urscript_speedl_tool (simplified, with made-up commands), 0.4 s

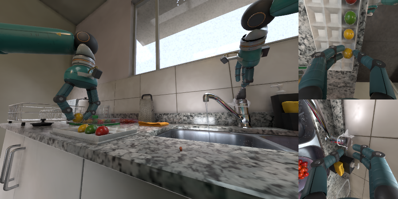R 401 -145 409, 40 57 72, 28 -82 49, 21, tips 0 -20 145, 12 19 147, -12 19 147. L -210 0 299, 0 100 -1, -51 0 -86, 20, tips 0 19 145, 12 -16 145, -12 -20 146. Base. Head 29 -9. Camera 227, 0 -15 99, 100 0 0

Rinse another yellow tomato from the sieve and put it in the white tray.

right: speedl(in_tool([0.000, 0.000, 0.000, 0.00, 0.00, 0.00]), a=5)
right: rq_move(211)
right: set_thumb([0.000, 0.000, 0.000])
right: set_index([0.000, 0.000, 0.000])
right: set_middle([0.000, 0.000, 0.000])
left: speedl(in_tool([0.001, -0.001, 0.048, 0.00, 0.00, 0.00]), a=5)
left: rq_move(244)
left: set_thumb([0.000, 0.003, 0.001])
left: set_index([0.000, 0.000, 0.000])
left: set_middle([0.000, -0.007, 0.003])
set_base([0.000, 0.000, 0.000])
set_head([0.00, 0.00])
